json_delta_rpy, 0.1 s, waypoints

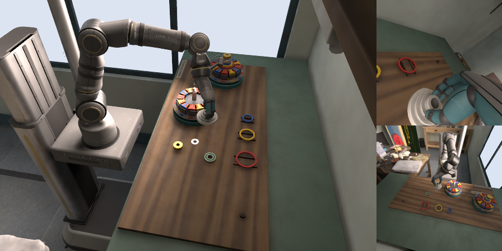R 479 6 150, 1 0 -100, 37 -93 0, 23, tips 12 21 104, 21 56 106, 5 56 104. Base. Camera 546 -699 765, -13 71 -69, 98 18 0

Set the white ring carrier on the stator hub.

{"arm": {"position": {"x": -38.5, "y": 79.1, "z": 19.8}, "rotation": {"roll": 0.0, "pitch": 0.4, "yaw": -0.8}, "grip": 0.11, "thumb": {"thumb_x": 1.9, "thumb_y": 17.8, "thumb_z": -4.9}, "index": {"index_x": -1.3, "index_y": -10.3, "index_z": -3.2}, "middle": {"middle_x": -0.2, "middle_y": -7.2, "middle_z": -2.8}}, "base": {"forward": 0.0, "left": -0.9, "turn_left": 0.0}}
